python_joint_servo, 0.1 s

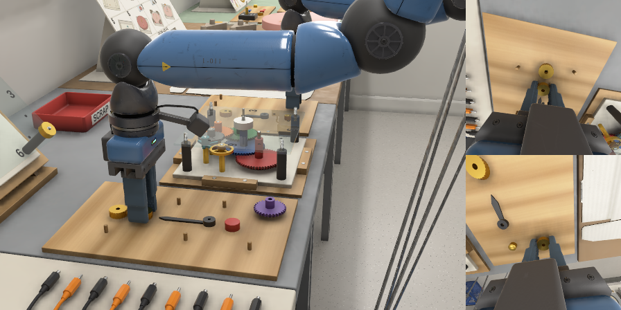R joints 12 -12 105 0 -93 -12, 354 -277 28, 0 0 -100, -1 -100 0, 24. L joints 2 12 77 0 -89 -2, 508 233 22, 0 0 -100, 0 -100 0, 24. Torso joints 831. Base. Camera 205 939 440, 21 -89 -40, -97 -22 -1
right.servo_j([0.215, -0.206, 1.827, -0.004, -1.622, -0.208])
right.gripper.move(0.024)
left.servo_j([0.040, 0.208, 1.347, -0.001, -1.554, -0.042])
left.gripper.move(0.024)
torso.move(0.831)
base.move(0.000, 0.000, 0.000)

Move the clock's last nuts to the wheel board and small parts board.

right.servo_j([0.216, -0.203, 1.801, -0.003, -1.601, -0.207])
right.gripper.move(0.042)
left.servo_j([0.039, 0.209, 1.341, -0.003, -1.550, -0.041])
left.gripper.move(0.042)
